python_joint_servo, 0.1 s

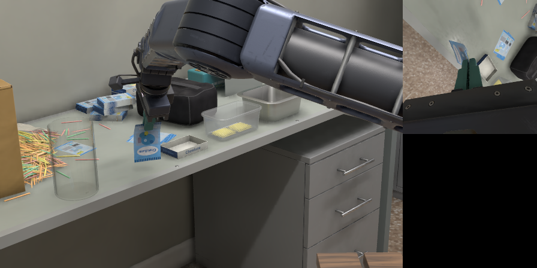R joints -81 70 -65 78 -107 -40 75, 828 606 132, 48 20 -85, 79 32 52, 2. Camera -643 416 648, 94 4 -35, 4 -100 -3
arm.servo_j([-1.415, 1.227, -1.131, 1.361, -1.867, -0.706, 1.302])
arm.gripper.move(0.002)

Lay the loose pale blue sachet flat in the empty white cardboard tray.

arm.servo_j([-1.377, 1.340, -1.269, 1.235, -1.974, -0.833, 1.738])
arm.gripper.move(0.003)
